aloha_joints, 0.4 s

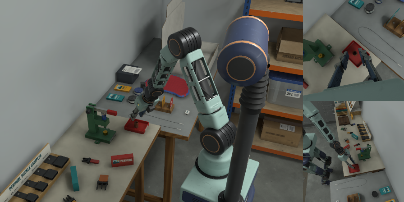R joints 13 26 -12 126 -66 -6 -112, 511 -216 90, 47 -20 -86, -41 -91 -1, 40. Torso joints 399. Base. Camera -209 946 1121, 40 -72 -57, -87 -49 1
[0.234, 0.462, -0.217, 2.194, -1.144, -0.101, -1.954, 0.29, 0.399, 0.000, 0.000, 0.000]

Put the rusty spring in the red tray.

[0.736, 0.347, 0.347, 2.214, -1.010, 0.118, -2.180, 0.29, 0.399, 0.000, 0.000, 0.000]
